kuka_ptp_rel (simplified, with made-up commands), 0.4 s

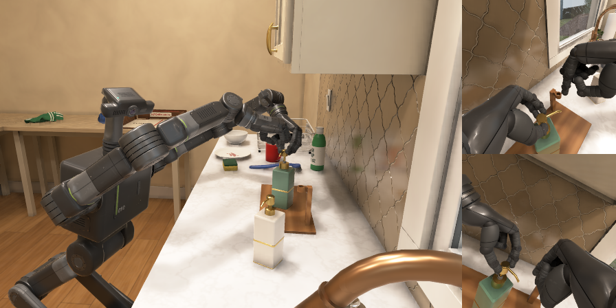R joints 136 0 -93 67 -101 58 -111, 598 167 251, 30 33 -90, 91 19 37, 0, tips 21 44 81, 17 48 125, 6 43 74, -10 41 66, -22 39 60. L joints 129 51 -90 72 118 -70 21, 596 241 218, -7 -49 -87, -97 24 -6, 14, tips 15 -31 124, 24 -60 125, 6 -61 125, -10 -43 56, -22 -42 51. Torso joints 172. Base. Camera 812 -887 546, -33 90 -29, 94 35 0

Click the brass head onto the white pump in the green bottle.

R: PTP_REL {A1 -0.02, A2 -0.03, A3 0.00, A4 -0.06, A5 0.01, A6 -0.01, A7 -0.04}
L: PTP_REL {A1 -0.64, A2 0.56, A3 -0.01, A4 1.00, A5 -0.33, A6 0.67, A7 0.13}
L: GRIP(0.0)
L: SET_thumb({thumb_x -0.2, thumb_y -1.1, thumb_z 0.0})
